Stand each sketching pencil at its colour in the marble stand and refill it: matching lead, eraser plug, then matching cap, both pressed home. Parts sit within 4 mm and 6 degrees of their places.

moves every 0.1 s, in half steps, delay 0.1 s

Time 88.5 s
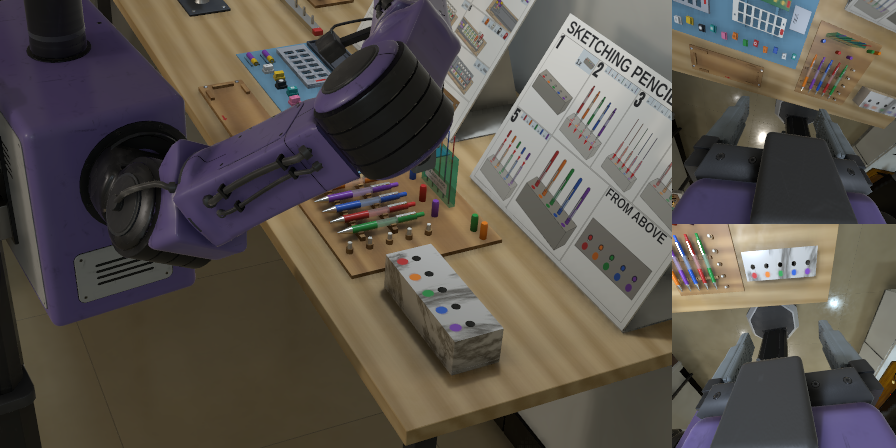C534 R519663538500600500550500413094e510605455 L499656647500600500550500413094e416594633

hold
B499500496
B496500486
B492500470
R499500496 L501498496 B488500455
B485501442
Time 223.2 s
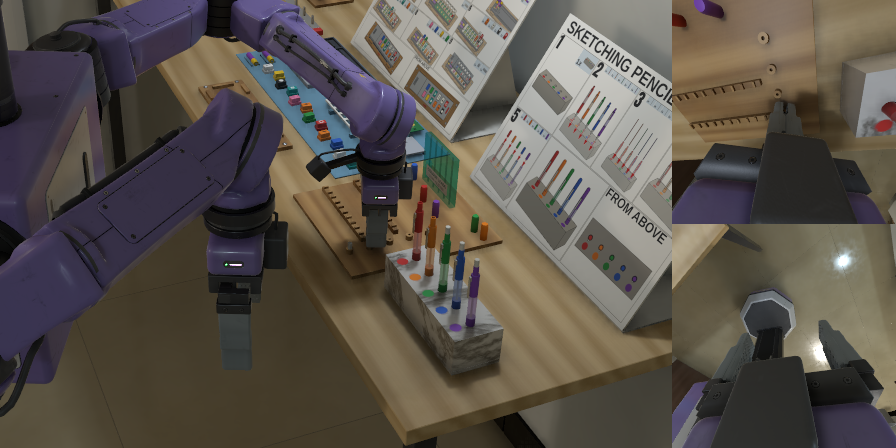C534 R478677470500600500498500400094e430627401 L517731587500600509501509400005e459660640

hold
hold
L500480500
L500458500
L500424500e494474502
L501402498e498472499
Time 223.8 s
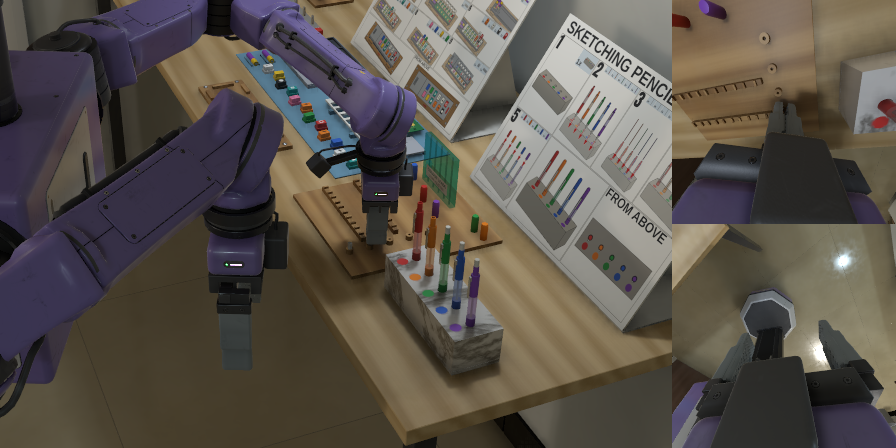C534 R478677470500600500498500400094e430627401 L517728587500600509501509400006e458659641

L508388485
L517386471498500501500
L531394448496500501500
L541406431
L550424416494500502500e558462430
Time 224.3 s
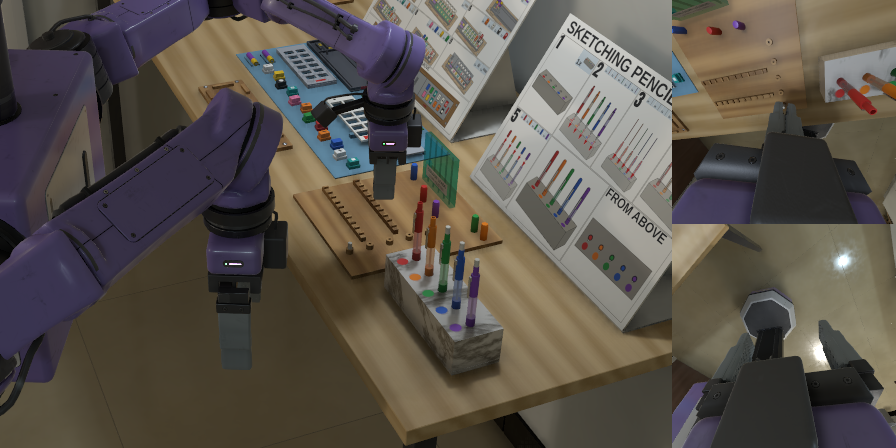C534 R478677470500600500498500400094e430627401 L520706583500600508501508400005e460651638

L555440406494500500500e558472424
L558458401492500500500e558482418
L559472403492500500500e555488414
L548486416494500500500
L536496436493500498500
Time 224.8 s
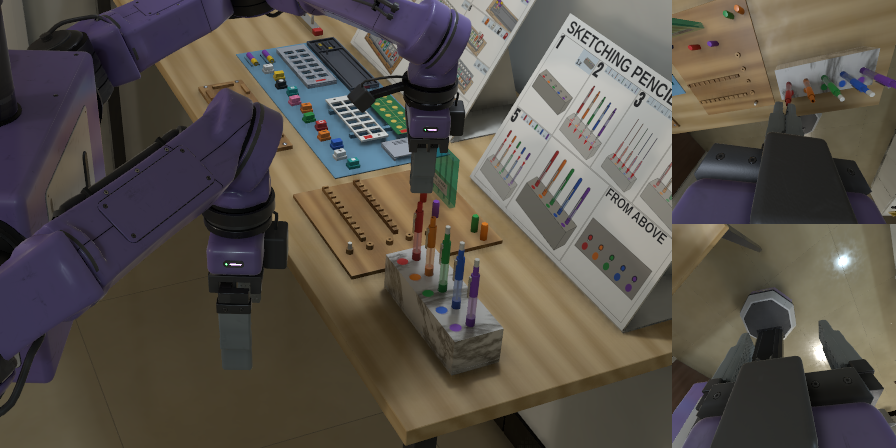C534 R478677470500600500498500400094e430627401 L531693564499600503501503400005e473644621

L521500463
L510500485
L503500497
hold
hold
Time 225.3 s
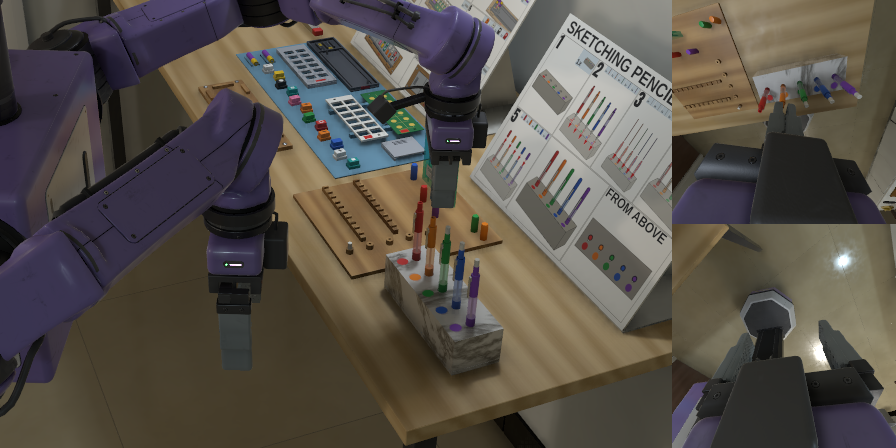C534 R478677470500600500498500400094e430627401 L536692555500600500501500400006e477644614

hold
L500500500500500500496
L500500500500500500497
hold
L500500500500500500509
hold
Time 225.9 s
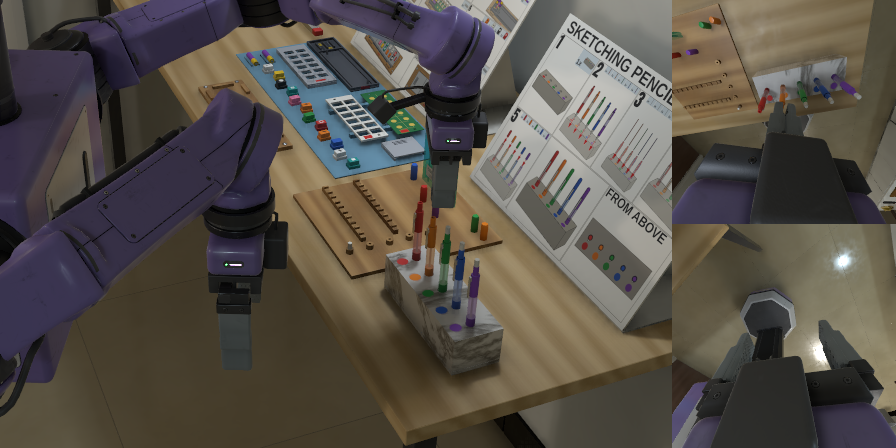C534 R478677470500600500498500400094e430627401 L536693555500600500501500400005e477644614

hold
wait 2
L499512502501500502490
L497524503
L497530503
L498526501
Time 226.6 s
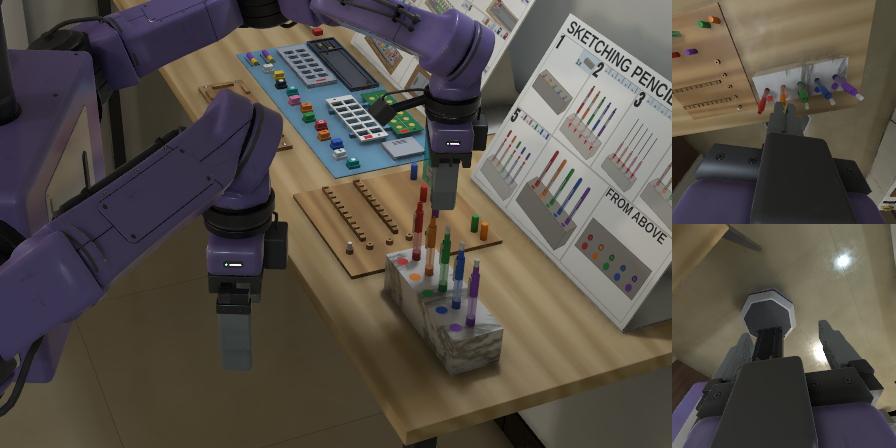C534 R478677470500600500498500400094e430627401 L536694555499600500501500400005e477645614

L498516501
hold
hold
hold
hold
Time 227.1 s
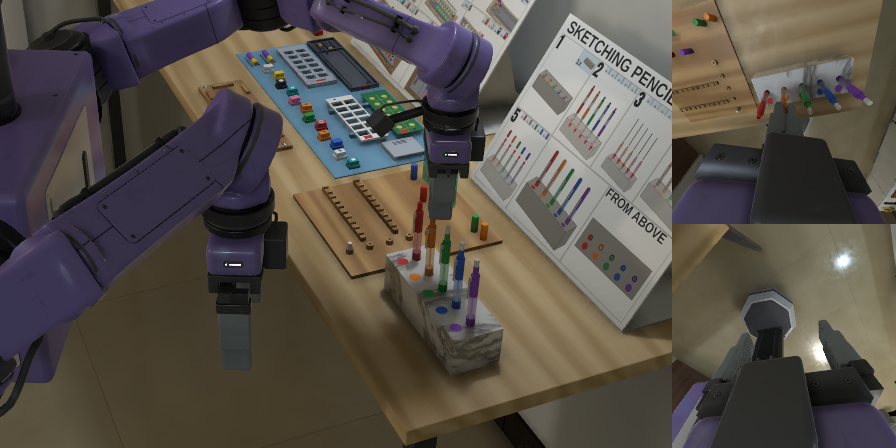C534 R478677470500600500498500400094e430627401 L536697556499600500501500400005e477646615

L500506500
L500510500
L500512500
L500516500
L500518500e501514504
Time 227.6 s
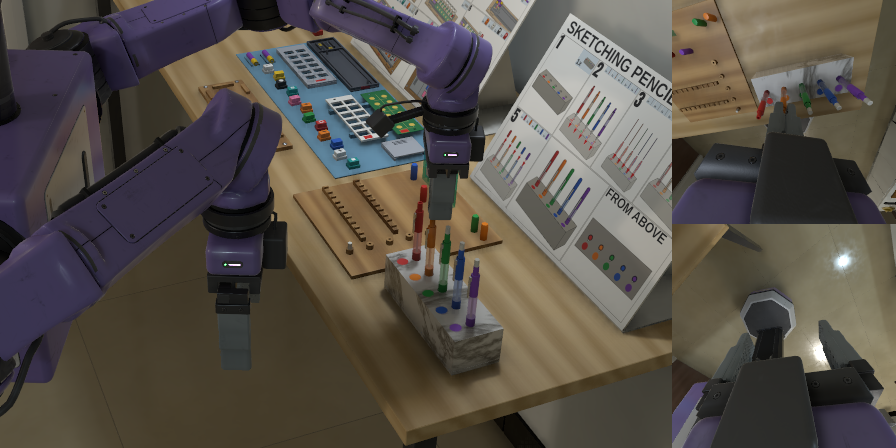C534 R478677470500600500498500400094e430627401 L536697556499600500501500400005e477646615

L500518500
hold
hold
L502510499
L502502499
L502496499
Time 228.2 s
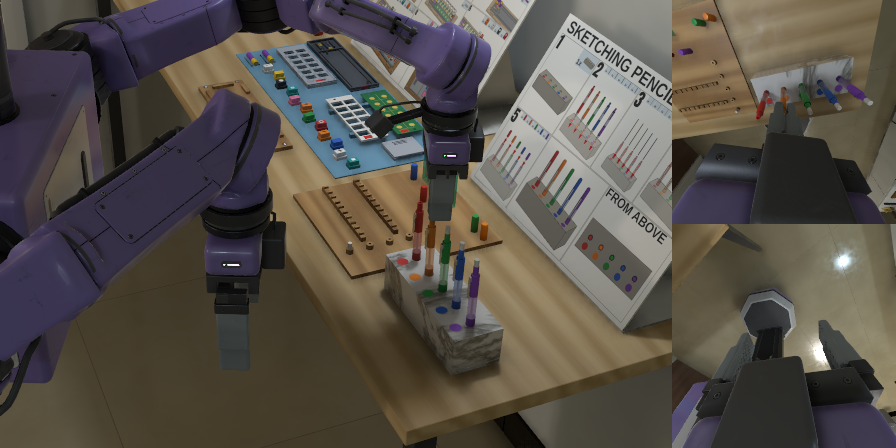C534 R478677470500600500498500400094e430627401 L536698555500600500501500400005e477647615

L500492500
L500490500
hold
hold
hold
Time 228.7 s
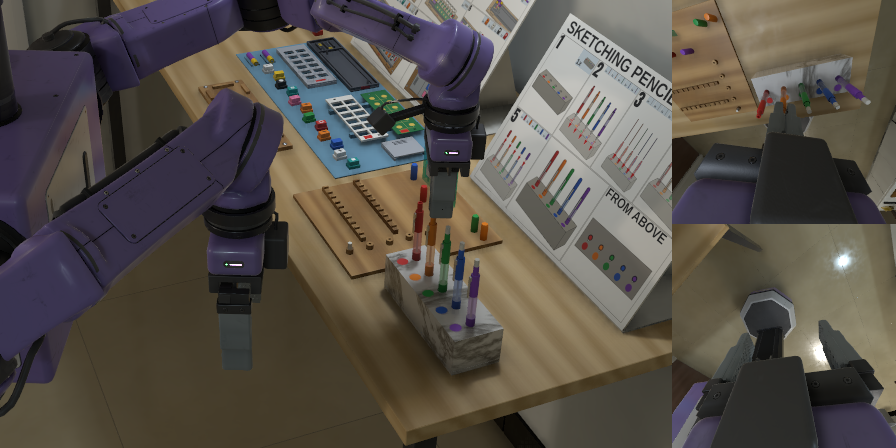C534 R478677470500600500498500400094e430627401 L536697555499600500501500400005e477646614

R500500500 L500500500
hold
hold
L498506501
L498510501
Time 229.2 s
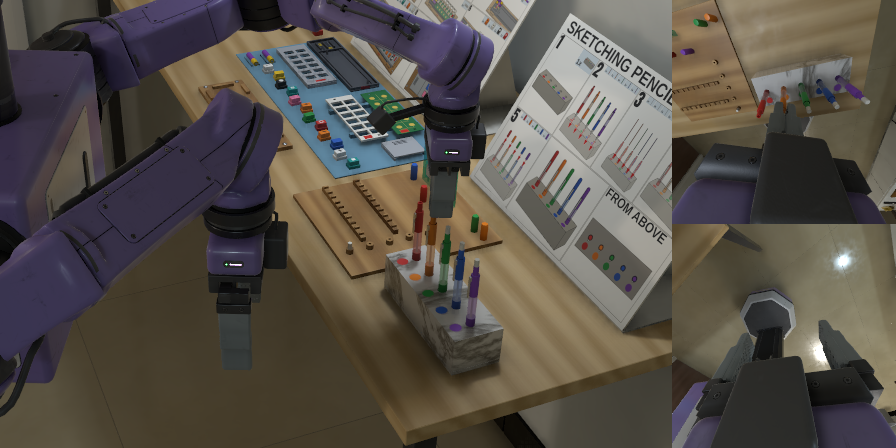C534 R478677470500600500498500400094e430627401 L536696555499600500501500400005e477646614

L498512501
hold
hold
L499502498498500501510
L500502500498500501509
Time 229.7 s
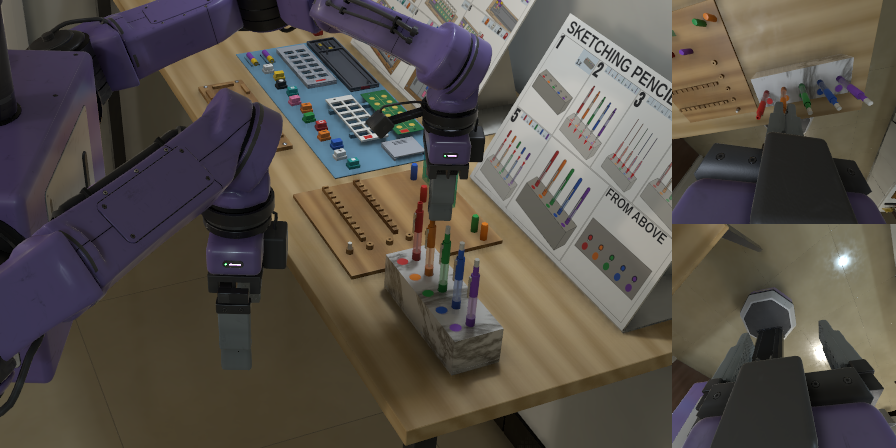C534 R478677470500600500498500400094e430627401 L536698555499600500501500400005e477646615

hold
L500500500
L499496498
L498482501
L493464506e496486501
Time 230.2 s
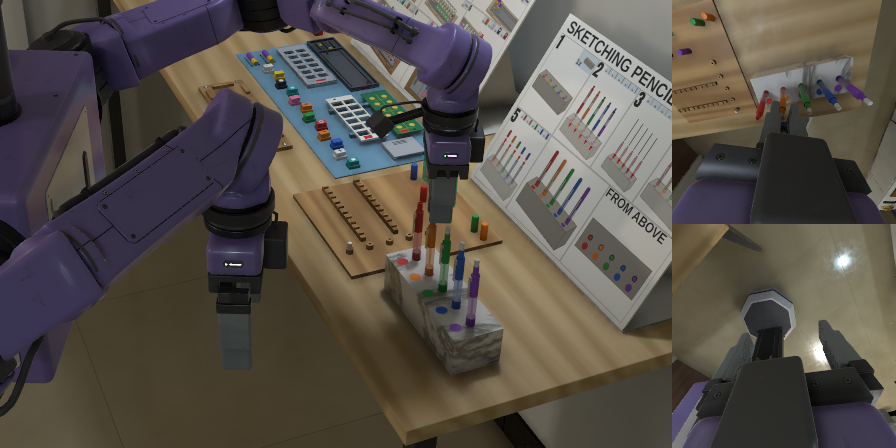C534 R478677470500600500498500400094e430627401 L536698555499600500501500400014e477646615

L474458528504500501500e480484526
L454468552506500500500
L438502571508500500500
L432536579506500500500
L432564577506500500500
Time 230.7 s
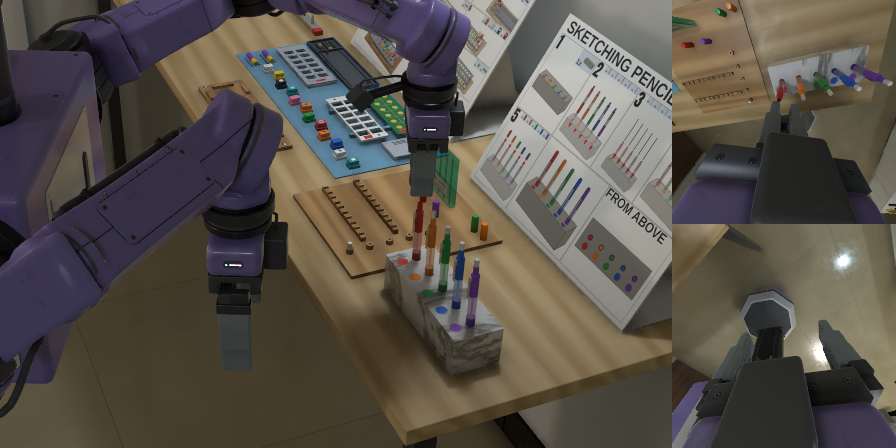C534 R478677470500600500498500400094e430627401 L528693564500600503501503400014e472644622

L435578574506498500500e448538574
L437582571506500500500e448546568
L438586569507500502500e448550562
L448590560506500500500
L459592547
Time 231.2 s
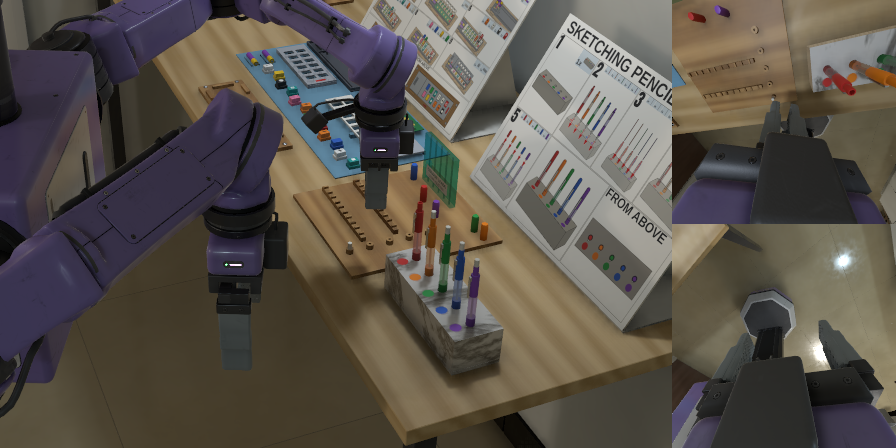C534 R478677470500600500498500400094e430627401 L515709579500600507501507400014e461651637

L474582528
L487566514502500501500
L495540504
hold
hold
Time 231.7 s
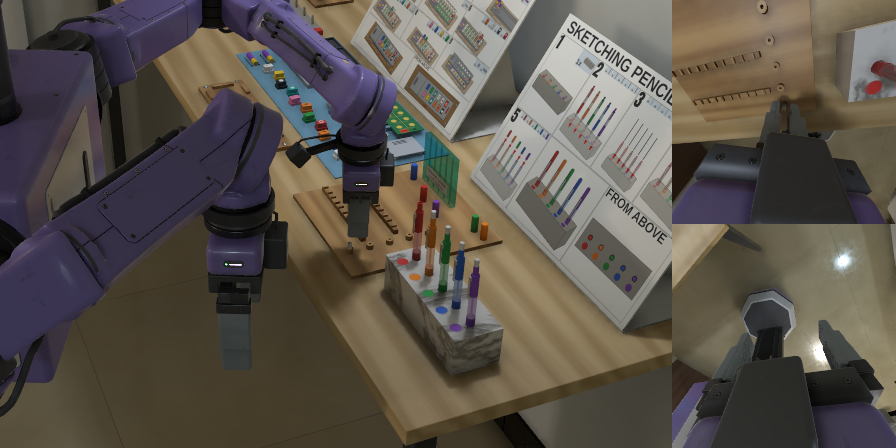C534 R478677470500600500498500400094e430627401 L510724584500600509501509400014e456658642

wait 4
L498510501
L496520499
L496534499
L498540501
L500532500
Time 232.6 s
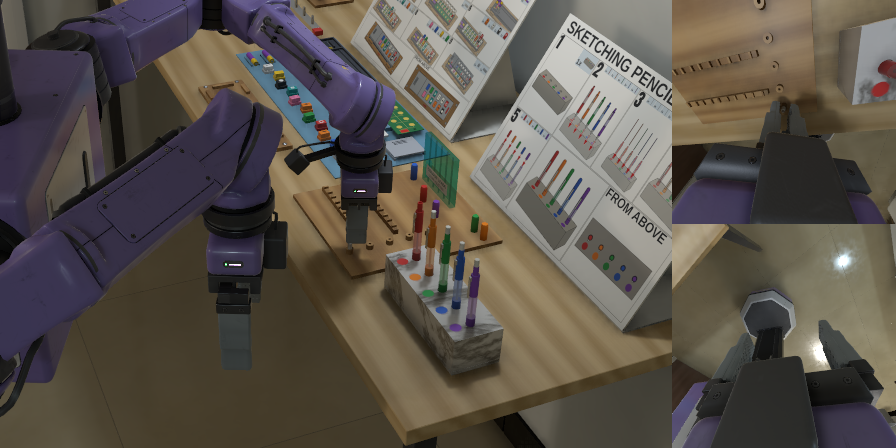C534 R478677470500600500498500400094e430627401 L510727584500600509501509400014e456659642

hold
hold
hold
L498498501500500500497
L500500500500500500496
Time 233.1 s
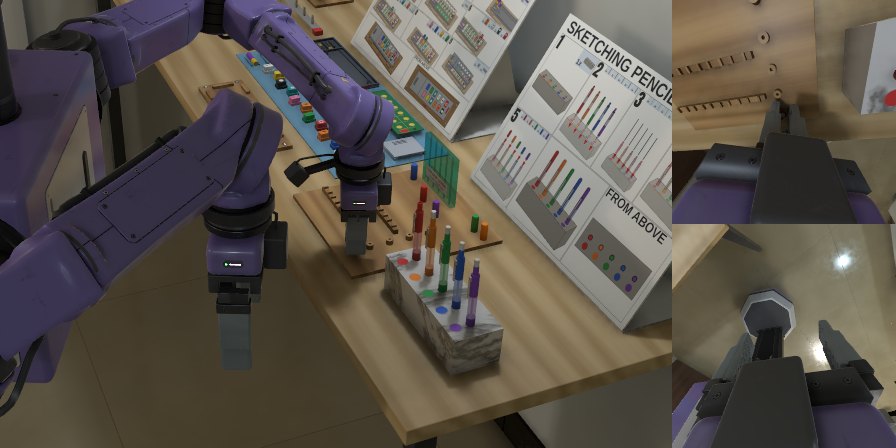C534 R478677470500600500498500400094e430627401 L510731584500600509501509400014e457660642

L500500500
L500500500500500500497
hold
hold
hold
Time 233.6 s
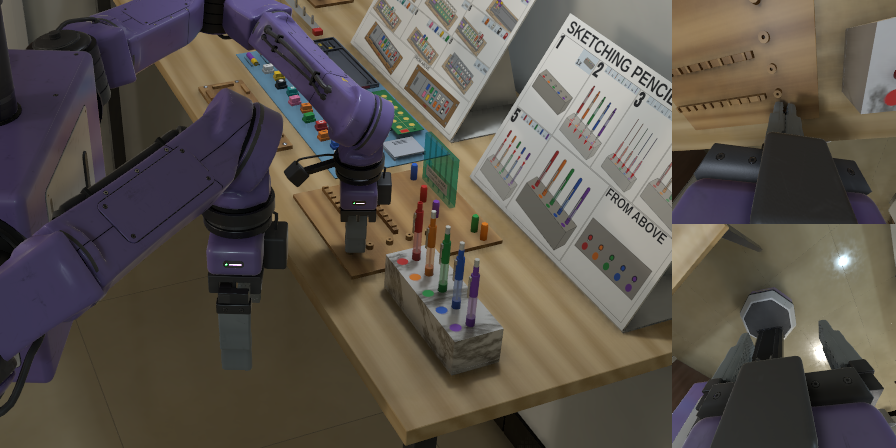C534 R478677470500600500498500400094e430627401 L510731584499600509501509400005e457660642

hold
L500480500e493500506
L502458499
L510426491498500499500
L518406483
L533394470496500499500e523462477
L545394461496500501500
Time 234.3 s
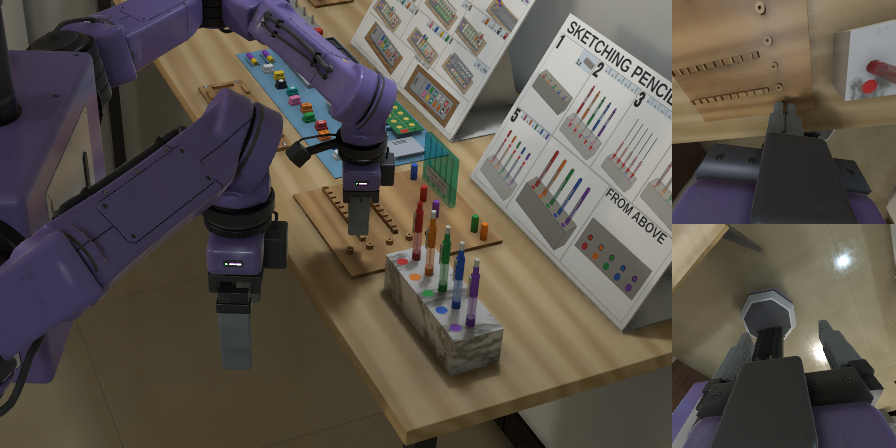C534 R478677470500600500498500400094e430627401 L511721583500600508501508400006e457657642

L555400452494500502500
L563408443492500500500
L568420438492500500500
L570432437492500500500e550470432
L561450444494500500500e545484438
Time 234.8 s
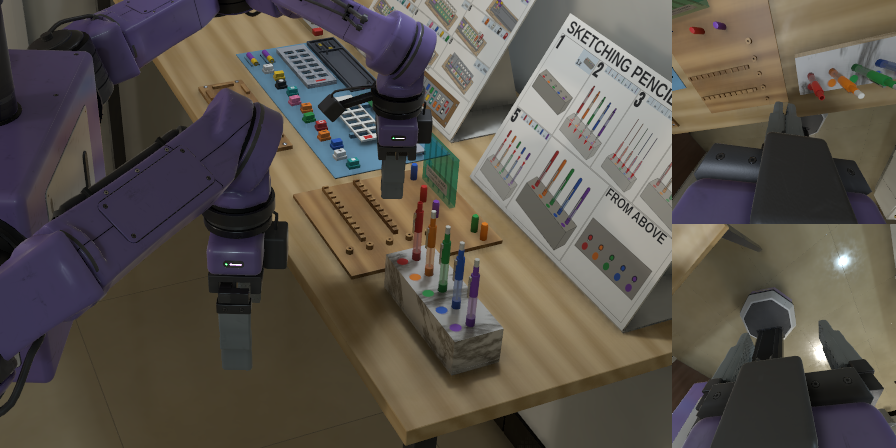C534 R478677470500600500498500400094e430627401 L523700573500600504501504400005e465647632

L548466456494500500500
L530484473
hold
L503498497499500498500
hold
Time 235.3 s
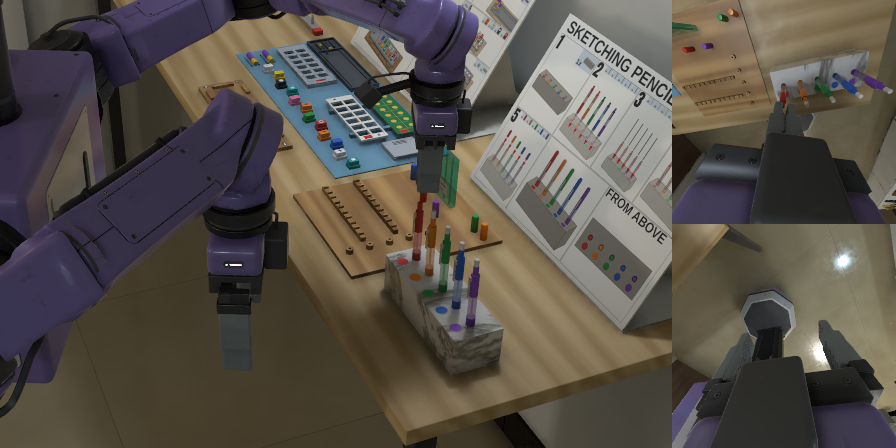C534 R478677470500600500498500400094e430627401 L532692564499600500501500400006e472645622

hold
L500500500499500498496
L500500500499500498497
hold
L501500502500500500509
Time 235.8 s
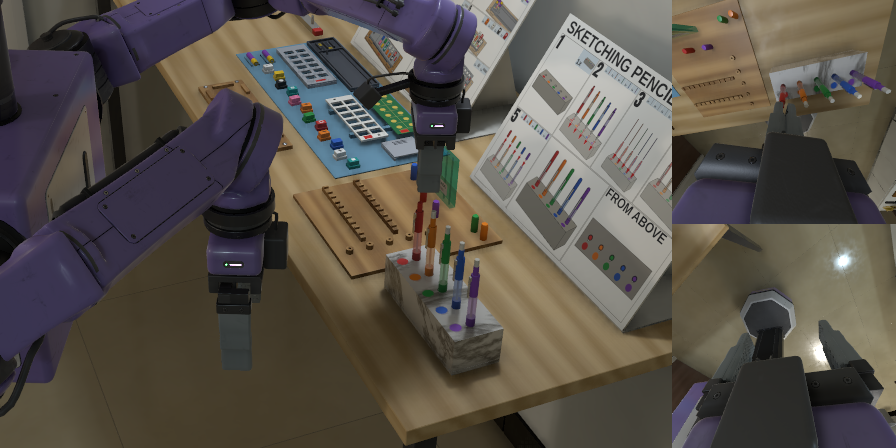C534 R478677470500600500498500400094e430627401 L532692564500600500501500400005e472645622

hold
L500500500
hold
hold
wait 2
L498512501499500498490
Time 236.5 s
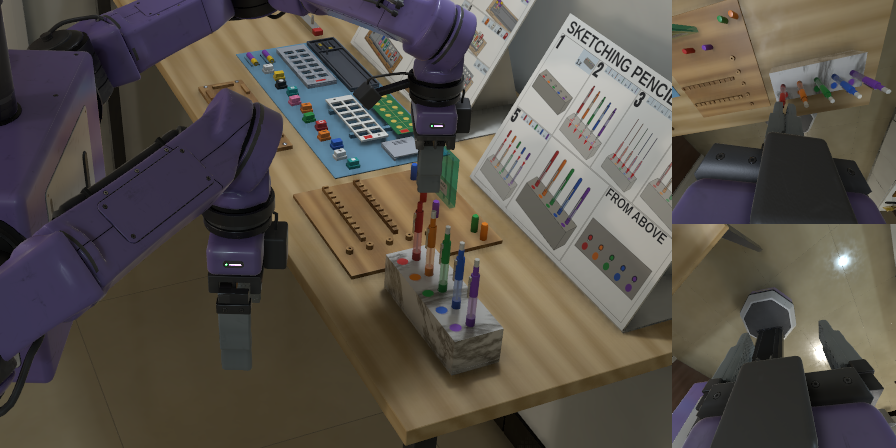C534 R478677470500600500498500400094e430627401 L532692564500600500501500400006e472645622

L498524501497500497500
L497532503
L498528501
hold
L500508500
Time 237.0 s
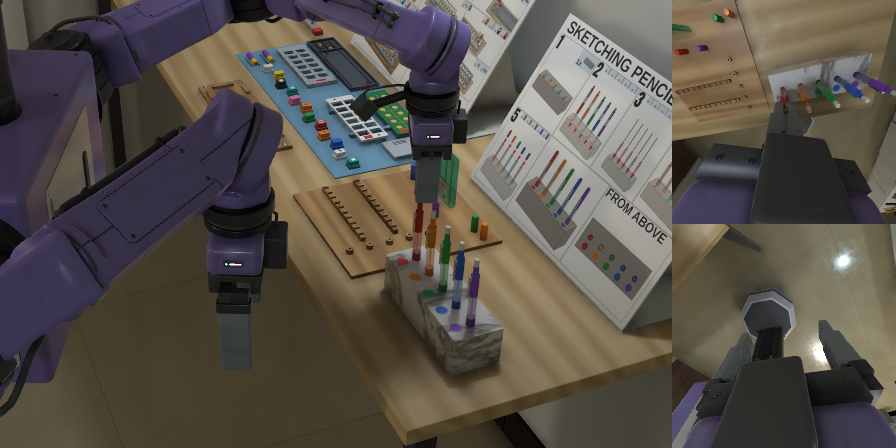C534 R478677470500600500498500400094e430627401 L532697564502600499501499400005e471647624

hold
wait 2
L500504500
L500508500
L500512500
L500514500
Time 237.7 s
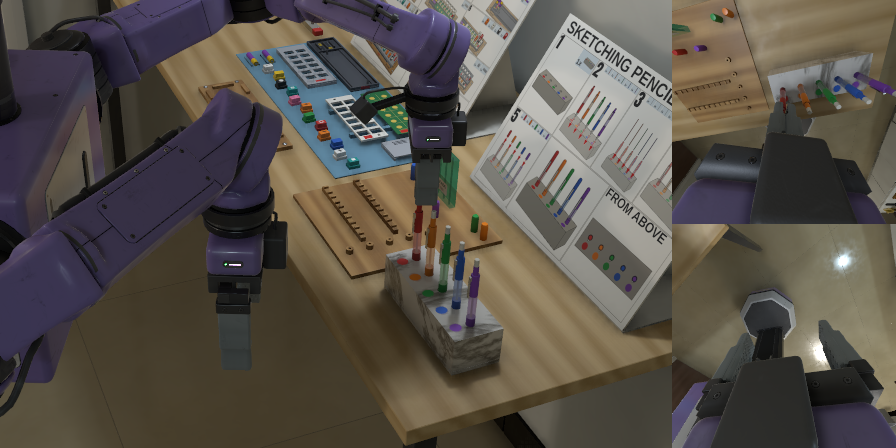C534 R478677470500600500498500400094e430627401 L532698564502600499501498400005e471647624

L500516500
L500516500
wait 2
L502510499
L502502499501500502500
L502494499
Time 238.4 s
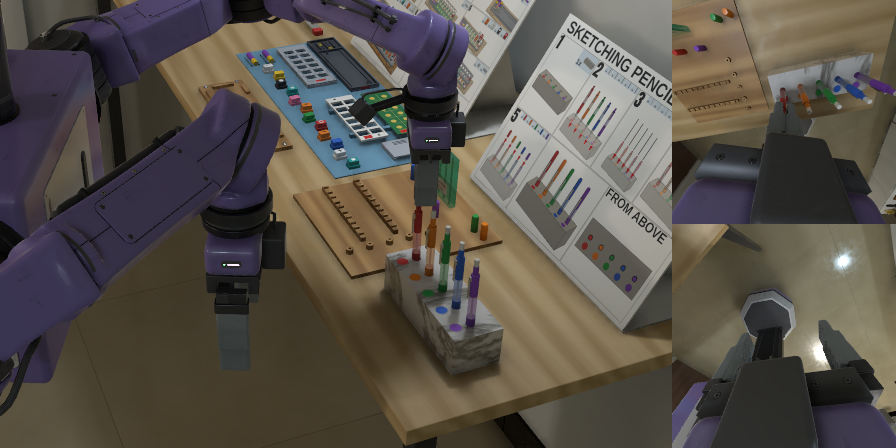C534 R478677470500600500498500400094e430627401 L532698564502600499501499400005e471647624

L500490500
Le500500500
L498492501
hold
hold
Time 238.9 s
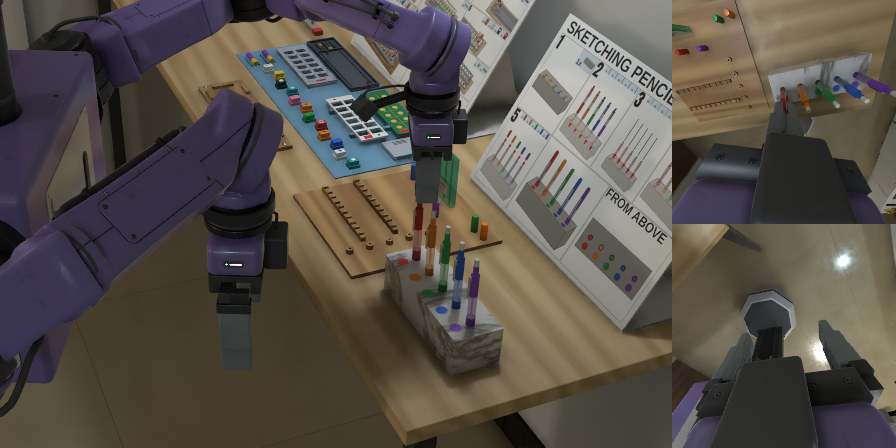C534 R478677470500600500498500400094e430627401 L532697564502600499501499400005e472647624

hold
hold
hold
L499506498
L499512498
hold
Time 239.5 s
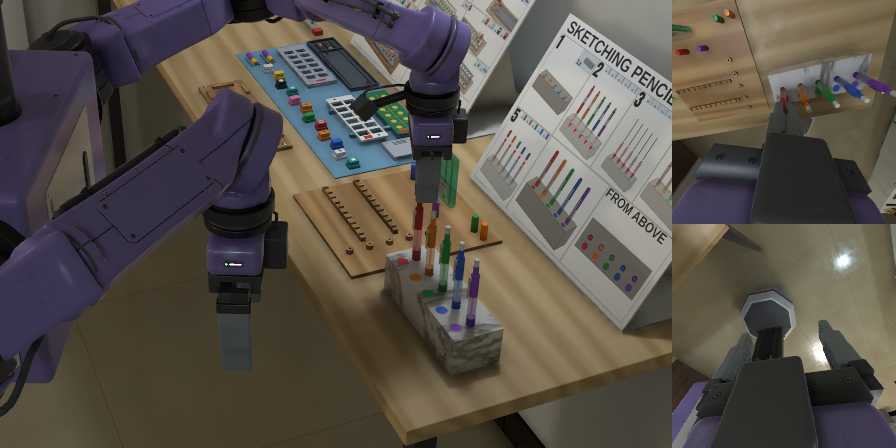C534 R478677470500600500498500400094e430627401 L532697564502600499501499400005e472647624

hold
L499502498500500500500
hold
hold
L500502500500500500514
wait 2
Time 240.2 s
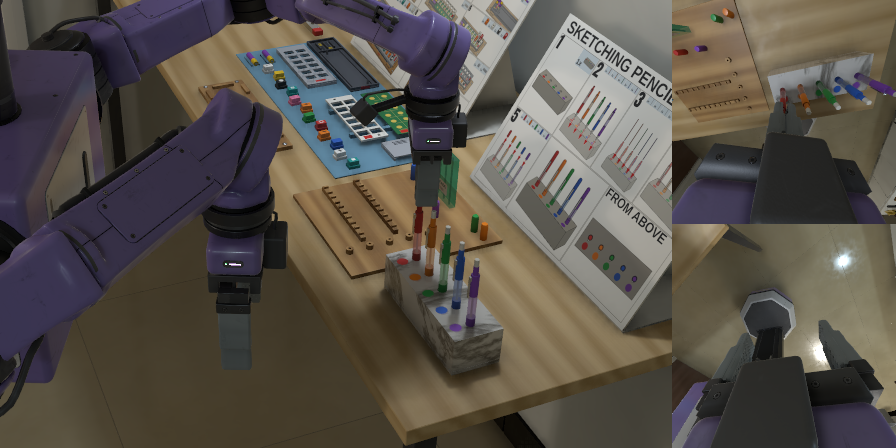C534 R478677470500600500498500400094e430627401 L532698564502600500501500400014e472647624

hold
L498496501
L501480502
L505464509500498500500
L525468537500494500500e497494503
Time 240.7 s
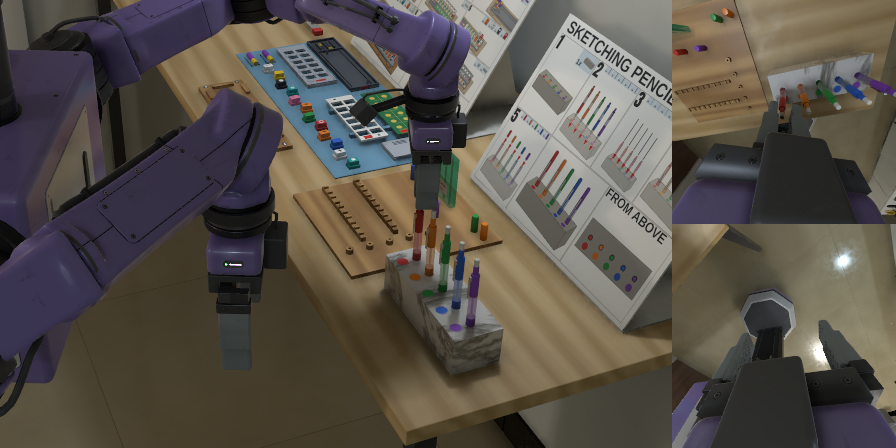C534 R478677470500600500498500400094e430627401 L532697564502600500501500400019e472647624

L541486567500490500500e495510512
L549516595501488502500
L544540606501484502500
L530558608501484502500
L519566607500482500500e478536539
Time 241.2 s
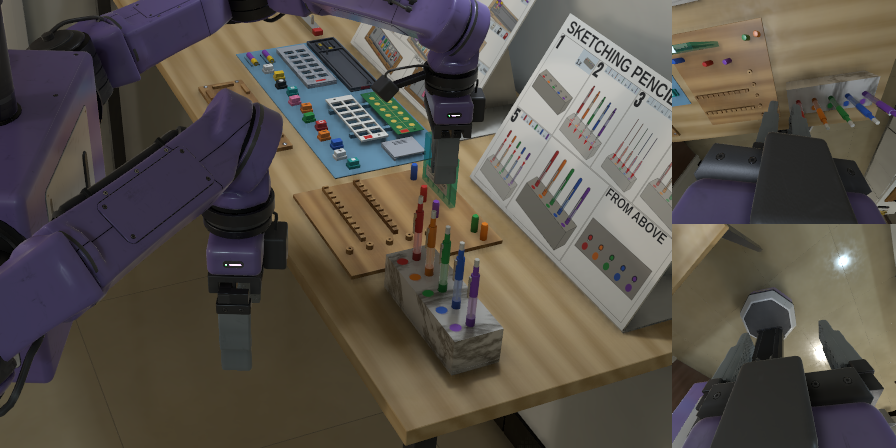C534 R478677470500600500498500400094e430627401 L539696578501600500508499400019e470648626

L510570605500482500500e476540540
L506574604500482500500e473538538
L505574600502482501500e475536532
L503572593502484501500
L502566568500488500500
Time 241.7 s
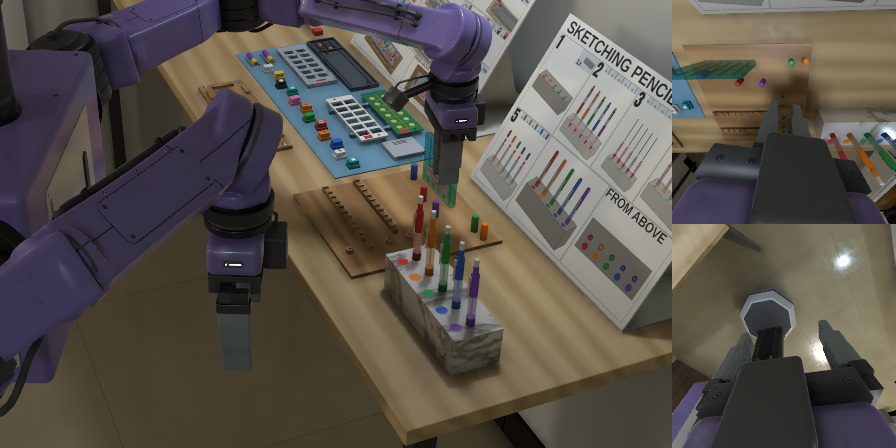C534 R478677470500600500498500400094e430627401 L542711600500600500521500402019e465656634

L501556541500492500500
L500536516
L499518504
hold
hold
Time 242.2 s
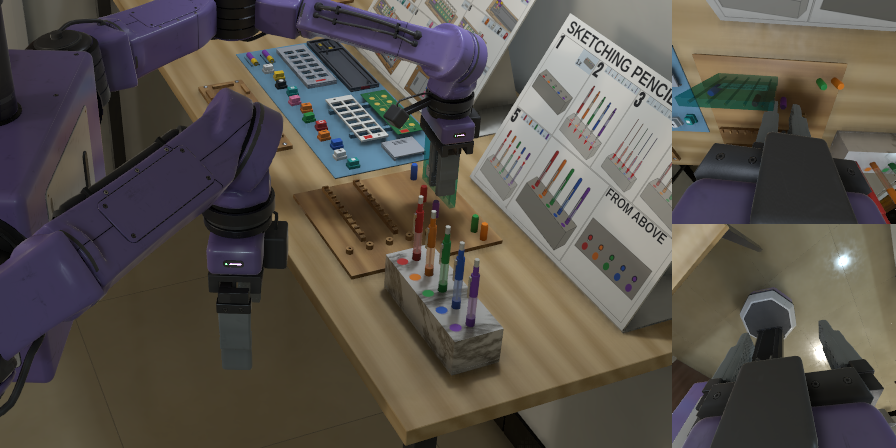C534 R478677470500600500498500400094e430627401 L542722609500600500527500404019e463660636

hold
hold
hold
L500516500
L498532499
L498546499
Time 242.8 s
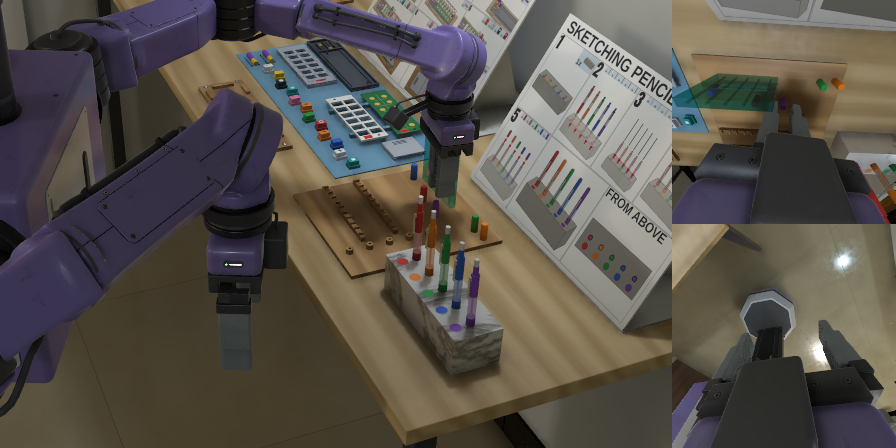C534 R478677470500600500498500400094e430627401 L542723609500600500527500404019e463660637

L498546499
L500532500
hold
hold
hold
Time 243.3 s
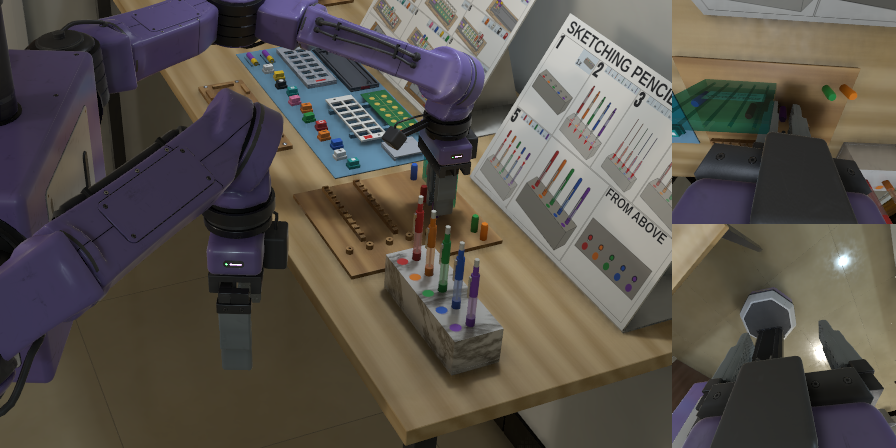C534 R478677470500600500498500400094e430627401 L542730609500600500527500404019e464662636

L500500500500500500481
hold
hold
hold
L500496500
L499478498
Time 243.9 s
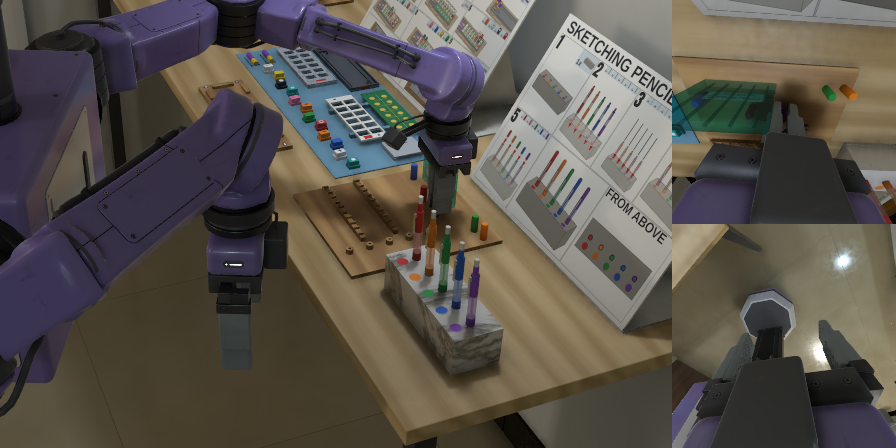C534 R478677470500600500498500400094e430627401 L542730609500600500527500404010e464662636

L500454492e500488500
L502434462e506482492
L503426427e521476478
L504426395e530468465
L507432382e535466455
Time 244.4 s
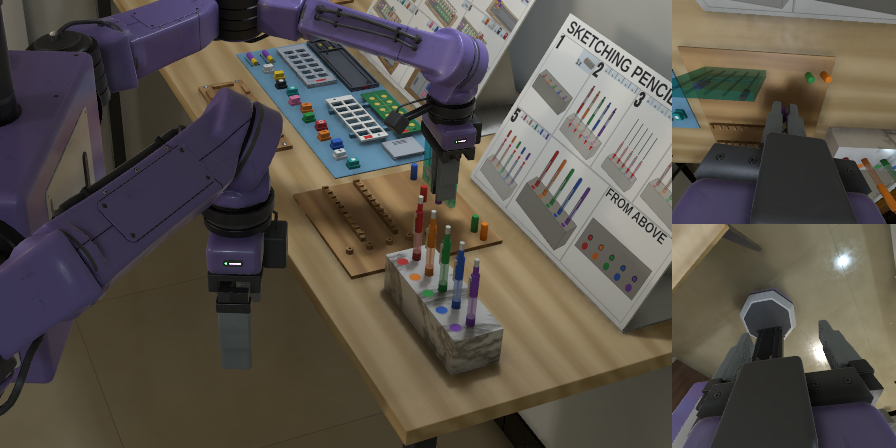C534 R478677470500600500498500400094e430627401 L542719602500600500527500404010e465660635

L508436378e541466445
L507438376500500500500e541466439
L507440374e540466433
L506444372e540464425
L506446372e538468419
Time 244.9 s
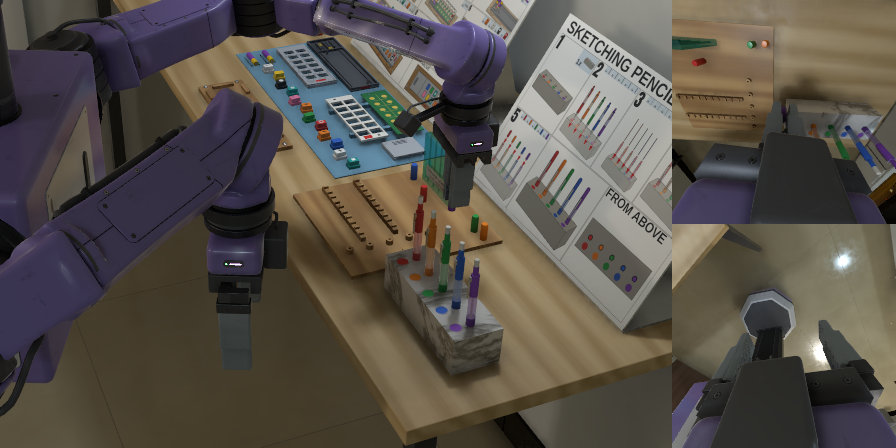C534 R478677470500600500498500400094e430627401 L544706576500600500527500404010e473652623

L506448372e536470411
L506450372e532474406
L506452372e528476399
L507454374e523478394
L506458378e516482392
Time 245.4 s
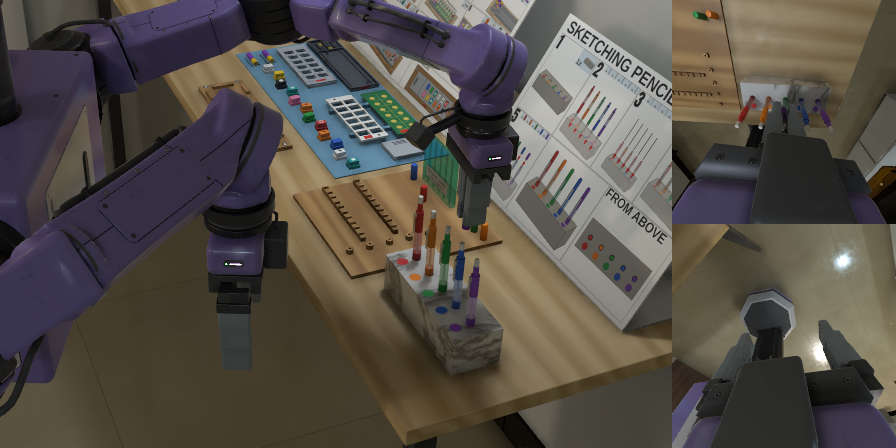C534 R478677470500600500498500400094e430627401 L545695548499600501527501404010e481646604

L505464397e509486402
L503472418e503492420
L501482452
hold
L501498496
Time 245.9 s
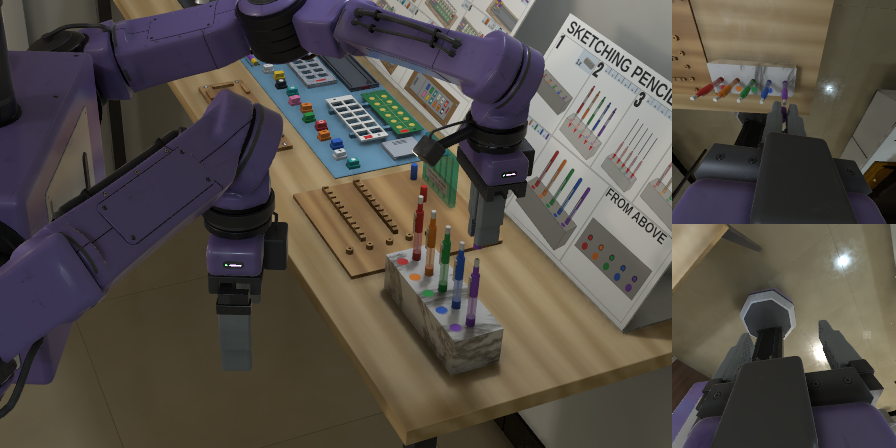C534 R478677470500600500498500400094e430627401 L546688530500600501527501404010e483643584

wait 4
L500500500
hold
hold
L500512500
L501524502499500502500
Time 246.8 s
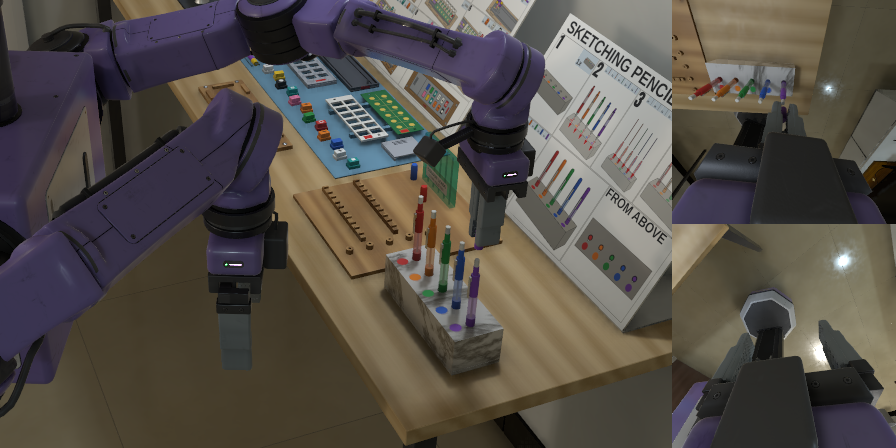C534 R478677470500600500498500400094e430627401 L546688529500600500527500404010e483643584

L501532502
L501530502
L500528500
L498528501
L498528501
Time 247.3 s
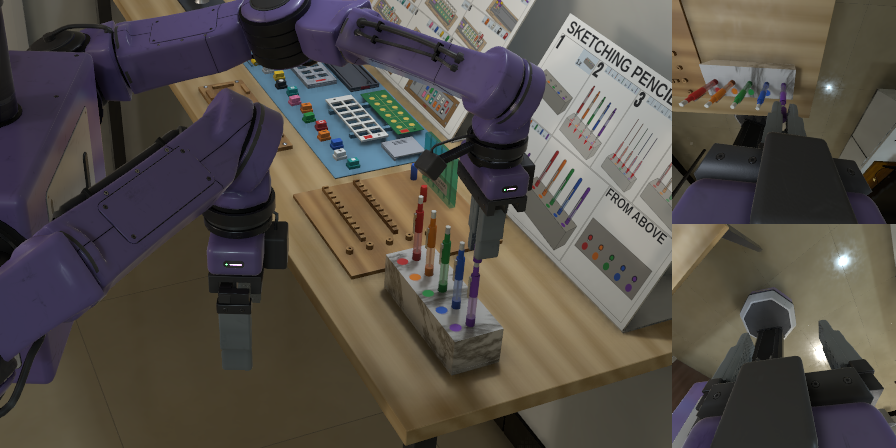C534 R478677470500600500498500400094e430627401 L546694529499600500527500404010e484645584

L500526500
L501520502
L500514500
L500512500
L500514500
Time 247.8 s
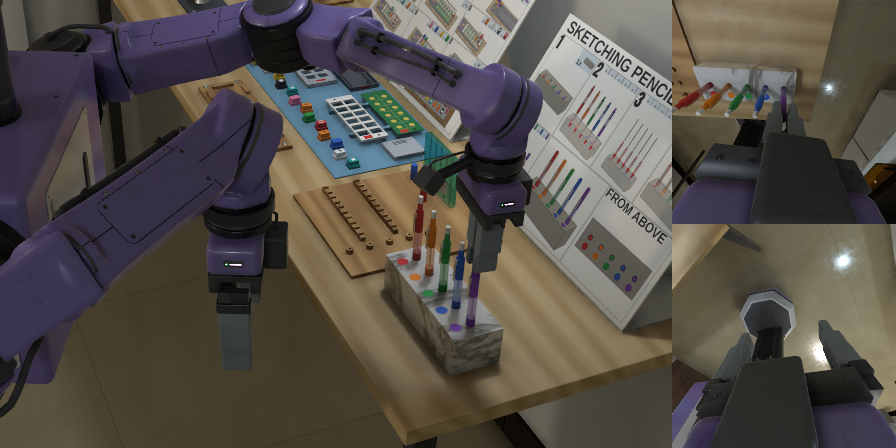C534 R478677470500600500498500400094e430627401 L546698530499600499527500404010e484647585

L500516500
L500516500
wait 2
L502510499
L502500499e502506499
L502494499
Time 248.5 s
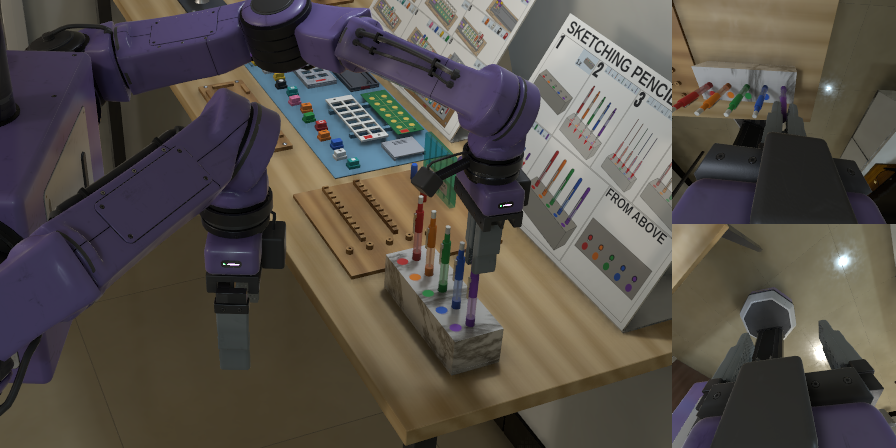C534 R478677470500600500498500400094e430627401 L546699529499600499527500404010e484647585

L500490500
hold
L498490501
hold
L500498500
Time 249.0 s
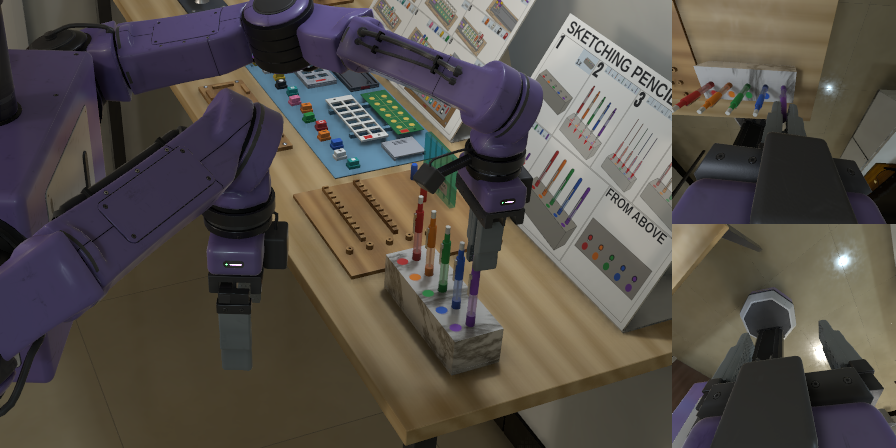C534 R478677470500600500498500400094e430627401 L546697529499600500527500404010e484647585

hold
hold
hold
L498506501
L498512501
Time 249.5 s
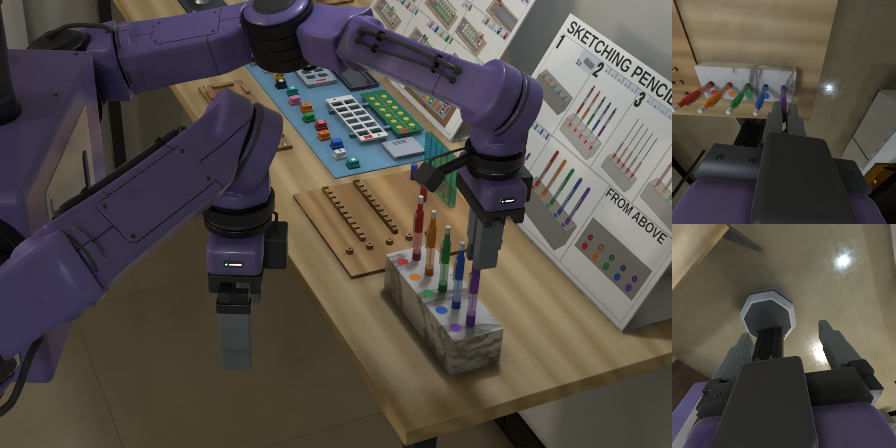C534 R478677470500600500498500400094e430627401 L546697529499600500527500404010e484647585

L498512501
hold
L500502500
hold
hold
L500502500500500500510
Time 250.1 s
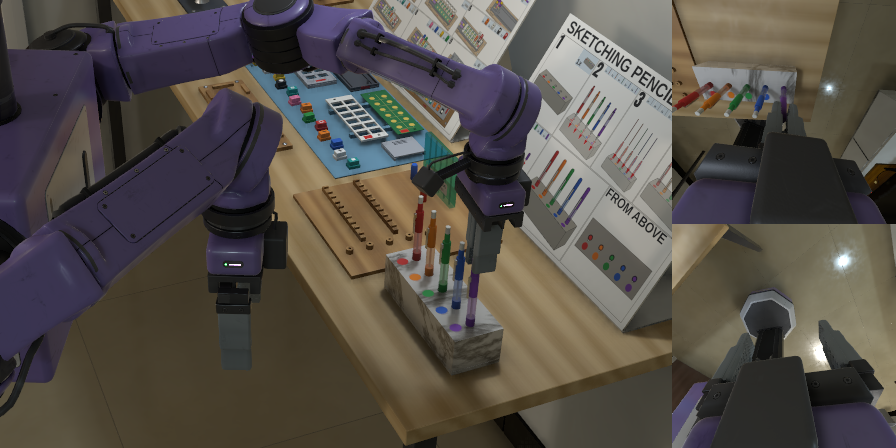C534 R478677470500600500498500400094e430627401 L546699529499600500527500404010e484647586

L500502500500500500509
hold
hold
L498486501
L499464502
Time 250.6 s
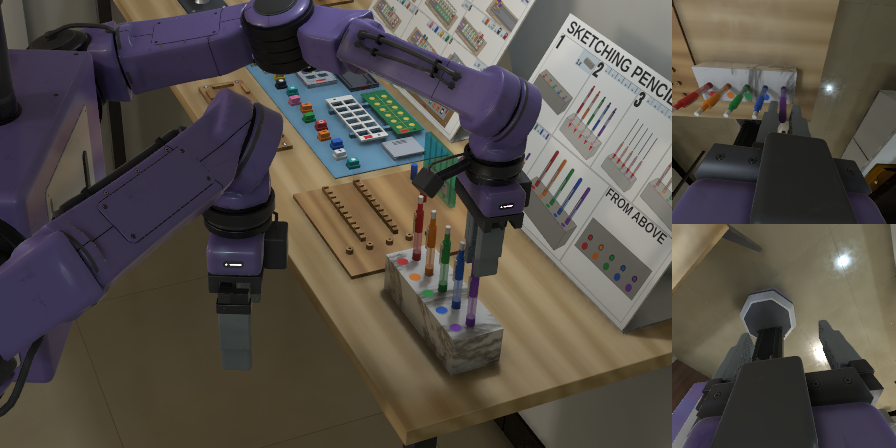C534 R478677470500600500498500400094e430627401 L546699529499600500527500404019e484647586

L497448526
L491448567500502500500e489476559
L486460608500504500500e483482598
L483474633500504500500e478492616
L481484642500506500500e468496619
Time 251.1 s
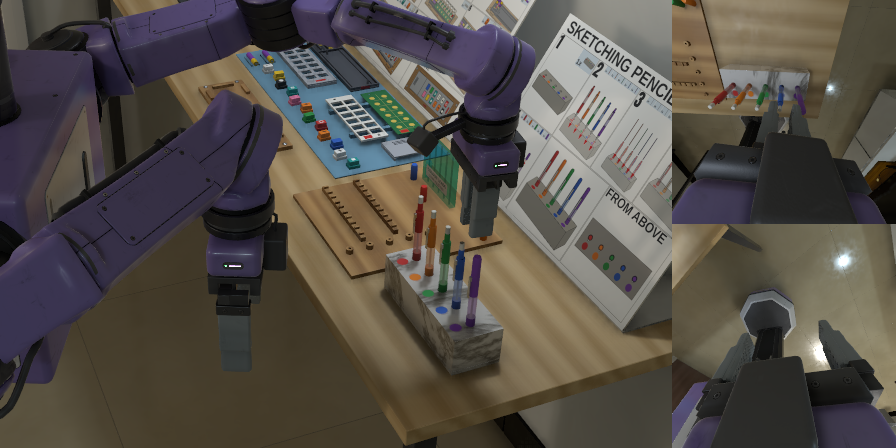C534 R478677470500600500498500400094e430627401 L545690541500600500526500403019e482643594

L481490642e461502614
L481496642501506502500e455506608
L481502642e454510598
L481512642501506502500e451520592
L481520642e449526587
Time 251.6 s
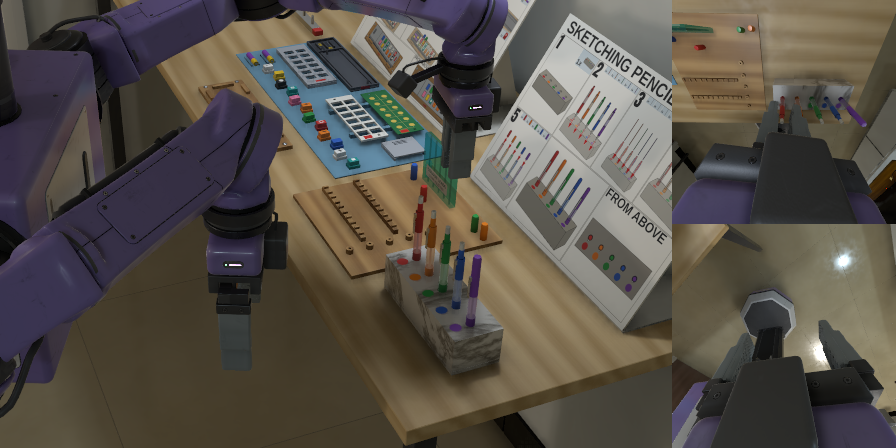C534 R478677470500600500498500400094e430627401 L541688571500600499522500403019e474643618

L480530640502506499500e447532581
L482536638502506499500e447532572
L481544636e444534567
L483552633501504502500e445536558
L482558631501504502500e448538552
